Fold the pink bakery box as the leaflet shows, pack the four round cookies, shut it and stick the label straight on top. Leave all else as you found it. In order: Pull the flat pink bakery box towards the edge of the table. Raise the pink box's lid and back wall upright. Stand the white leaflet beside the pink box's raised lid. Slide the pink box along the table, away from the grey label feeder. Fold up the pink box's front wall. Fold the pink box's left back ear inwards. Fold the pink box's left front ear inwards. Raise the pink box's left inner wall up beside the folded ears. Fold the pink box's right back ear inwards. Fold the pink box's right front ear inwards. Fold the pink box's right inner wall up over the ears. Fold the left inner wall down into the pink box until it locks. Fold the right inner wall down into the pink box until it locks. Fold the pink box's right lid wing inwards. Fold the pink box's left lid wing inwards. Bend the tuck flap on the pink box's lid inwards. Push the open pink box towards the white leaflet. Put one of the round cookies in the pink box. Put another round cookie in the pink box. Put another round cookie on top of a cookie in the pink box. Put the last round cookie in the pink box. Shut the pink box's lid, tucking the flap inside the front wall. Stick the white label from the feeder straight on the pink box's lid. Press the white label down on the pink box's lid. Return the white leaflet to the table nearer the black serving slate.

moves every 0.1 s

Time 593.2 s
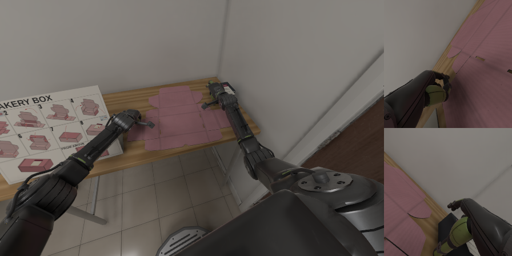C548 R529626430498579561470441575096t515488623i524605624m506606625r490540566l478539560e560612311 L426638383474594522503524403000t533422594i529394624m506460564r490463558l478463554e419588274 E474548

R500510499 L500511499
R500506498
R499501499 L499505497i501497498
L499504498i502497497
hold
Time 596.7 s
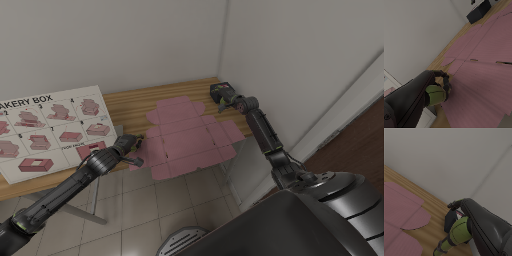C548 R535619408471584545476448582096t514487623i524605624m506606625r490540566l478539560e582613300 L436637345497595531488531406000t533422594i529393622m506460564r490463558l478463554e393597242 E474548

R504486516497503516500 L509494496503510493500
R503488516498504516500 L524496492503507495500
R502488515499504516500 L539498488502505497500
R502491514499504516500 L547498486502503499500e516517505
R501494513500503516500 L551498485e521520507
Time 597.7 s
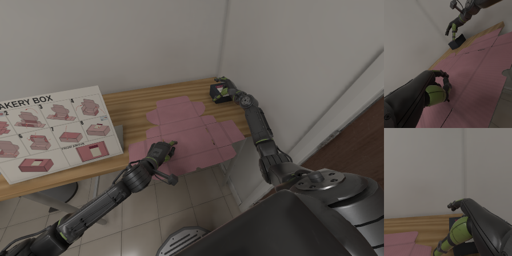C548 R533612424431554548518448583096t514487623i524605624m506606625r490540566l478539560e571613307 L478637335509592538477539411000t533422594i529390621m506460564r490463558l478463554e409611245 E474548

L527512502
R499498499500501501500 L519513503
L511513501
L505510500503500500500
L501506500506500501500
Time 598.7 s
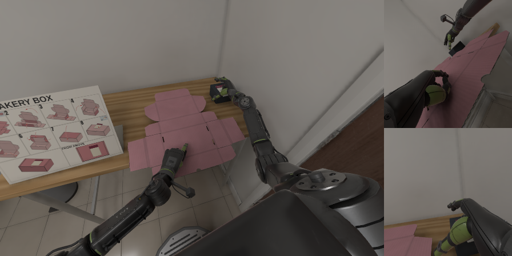C548 R533612425429550550522449583096t514487623i524605624m506606625r490540566l478539560e569613308 L487644338504580559474558423000t532420593i529390621m506460564r490463558l478463554e422621239 E474548

L499505501516500505500t501503503i500502500
L498505501515500505500t501503503
L498504501514500505500
L499504500510500504500
L499503499505500502500t500503503
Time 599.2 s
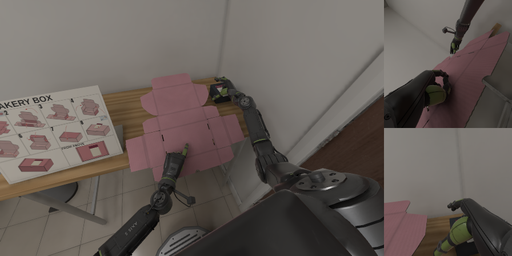C548 R533612425429550550522449583096t514487623i524605624m506606625r490540566l478539560e569613308 L487645340498563578469574440000t533421594i528390621m506460564r490463558l478463554e430627229 E474548

Li501502501
hold
hold
R491502497
R482506495 L498501500i500501501
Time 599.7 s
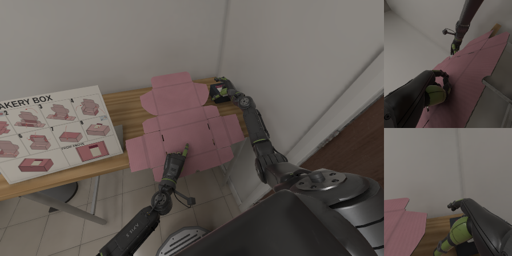C548 R531613425429550550521449583096t514487623i524605624m506606625r490540566l478539560e568613308 L487645340498561579468574441000t533422594i529391621m506460564r490463558l478463554e430627229 E474548

R478507494 Lt501503503
R478506493
R479505494500499500500
R480502495499499500500 Li501500500
R481498497498499501500 L498501500498499500500
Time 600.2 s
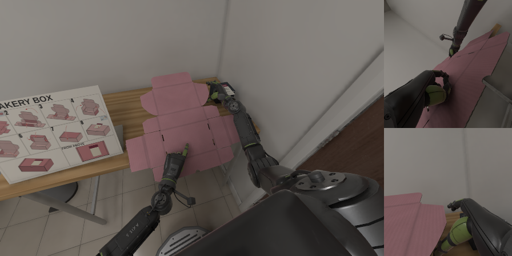C548 R520616422429551549521449584096t514487623i524605624m506606625r490540566l478539560e562616306 L487645340498561579468574441000t533422594i529391622m506460564r490463558l478463554e431627229 E474548

R482496498498499501500 L498500499495499499500i500499499
R489496499498499500500 L498499499490500498500t500503504
Rt501500501 L499498499486500497500
L499498498483500496500t499501502i500502500
L498498498482500495500i500503501
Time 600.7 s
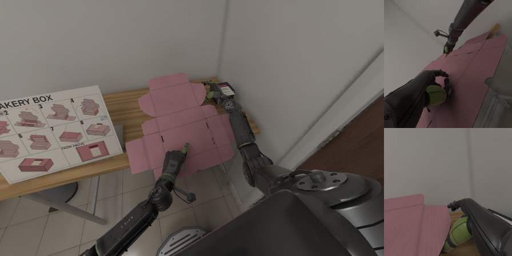C548 R515616422428552546520452585096t515488623i524605624m506606625r490540566l478539560e559616306 L487645339502575566472564428000t533424598i529387620m506460564r490463558l478463554e426624234 E474548

L498498498482500495500t500498498i500503501
Rt501500500 L498499498481500496500t500498497
L498500499482500497500t500498497e489483525
L498501499484499497500i500504502
Rt502499500 L498505499486499498500
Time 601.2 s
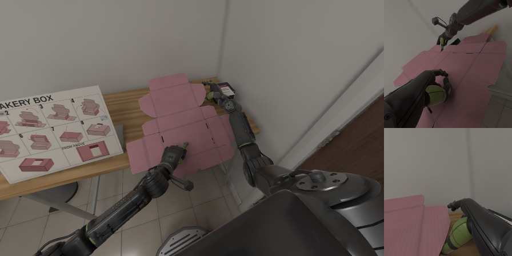C548 R515616422428552546520451585096t514489623i524605624m506606625r490540566l478539560e559616307 L488643337511590543477544413000t533422595i529386619m506460564r490463558l478463554e420618245 E474548

L498508500489500499500
L498509500492500501500i500506503
L498510500494499502500i500508504
Li499509504
Rt503499500 Li499511505
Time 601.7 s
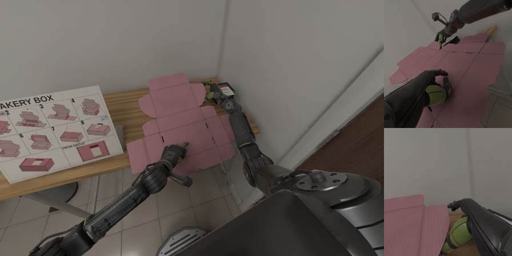C548 R515616422428551546520451585096t514488623i524605624m506606625r490540566l478539560e559616307 L488643337513592538478540411000t533422595i530383618m506460564r490463558l478463554e419616247 E474548

Li499512505
Li499513505
R500499501t503500500 L498510501i499514506
R499499505 L497509505493499502500i499515506
R498499508t503500500 L496509509491499501500i498516506
R498499512t504500500 L495511512489499501500
R497500514t503500500 L494512514489499502500i497514505
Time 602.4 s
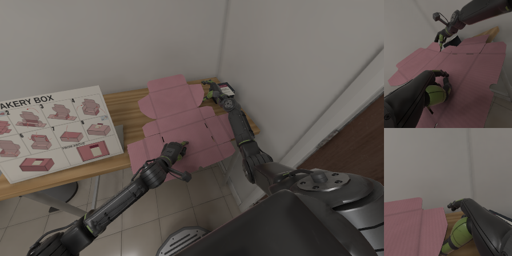C548 R515616426428551546520451585096t515487623i524605624m506606625r490540566l478539560e559614310 L488642340515593534479537410000t533422595i531389621m506460564r490463558l478463554e419615250 E474548

R497500514 L493514515489499502500i496514504
R497500512t504500501 L493514513489499502500
R499499508t502500500 L494513509491499502500
R499500505t498500500 L494514504492499502500i495511503
Rt497501500 L495514501
